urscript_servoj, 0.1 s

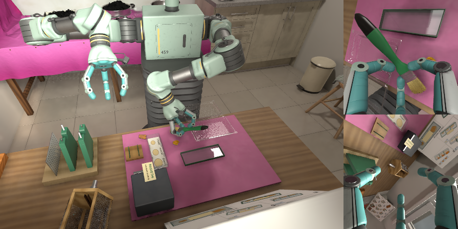R joints 112 61 -84 130 -134 100 -155, 499 -262 290, 66 7 -74, 72 20 66, 88, tips 0 -57 146, 43 25 147, -43 25 146. L joints 98 -5 -113 99 -138 120 23, 451 12 43, 28 47 -84, 79 -61 -8, 30, tips 0 24 132, 18 -11 131, -21 -12 131. Torso joints 296. Base. Camera 1051 -126 688, -73 9 -67, 12 99 1
servoj([1.9500, 1.0730, -1.4679, 2.2655, -2.3469, 1.7493, -2.6979]) # right
rq_move(97) # right
set_thumb([0.000, -0.057, 0.146]) # right
set_index([0.043, 0.025, 0.147]) # right
set_middle([-0.043, 0.025, 0.146]) # right
servoj([1.7018, -0.0874, -1.9732, 1.7214, -2.4005, 2.0931, 0.4000]) # left
rq_move(200) # left
set_thumb([0.000, 0.024, 0.132]) # left
set_index([0.018, -0.011, 0.131]) # left
set_middle([-0.021, -0.012, 0.131]) # left
set_torso([0.296])
set_base([0.000, 0.000, 0.0000])

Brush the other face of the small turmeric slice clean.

rq_move(129) # right
set_thumb([0.000, -0.049, 0.147]) # right
set_index([0.033, 0.019, 0.147]) # right
set_middle([-0.033, 0.019, 0.146]) # right
servoj([1.6996, -0.0677, -1.9813, 1.7253, -2.4060, 2.0807, 0.3944]) # left
rq_move(228) # left
set_thumb([0.000, 0.019, 0.129]) # left
set_index([0.018, -0.009, 0.130]) # left
set_middle([-0.019, -0.008, 0.130]) # left
set_base([0.000, 0.000, -0.0003])
